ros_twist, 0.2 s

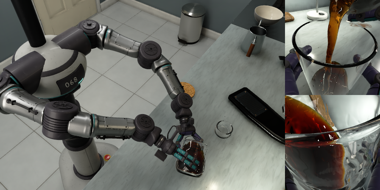R 578 7 139, 95 10 -29, 31 -37 88, 72, tips 0 -43 96, 8 40 97, -8 41 97. L 551 77 67, 67 -70 -24, -73 -69 0, 50, tips 0 31 95, 8 -30 97, -8 -31 97. Camera 638 -310 776, -38 52 -76, 80 60 1

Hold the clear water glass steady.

right_twist: {linear: {x: 0.001, y: -0.002, z: 0.004}, angular: {x: -0.11, y: -0.05, z: 0.00}}
right_gripper: {position: 0.058}
right_thumb: {thumb_x: 0.000, thumb_y: 0.000, thumb_z: 0.000}
right_index: {index_x: 0.000, index_y: 0.000, index_z: 0.000}
right_middle: {middle_x: 0.000, middle_y: 0.000, middle_z: 0.000}
left_twist: {linear: {x: 0.000, y: 0.000, z: 0.000}, angular: {x: 0.00, y: 0.00, z: 0.00}}
left_gripper: {position: 0.035}
left_thumb: {thumb_x: 0.000, thumb_y: 0.000, thumb_z: 0.000}
left_index: {index_x: 0.000, index_y: 0.000, index_z: 0.000}
left_middle: {middle_x: 0.000, middle_y: 0.000, middle_z: 0.000}
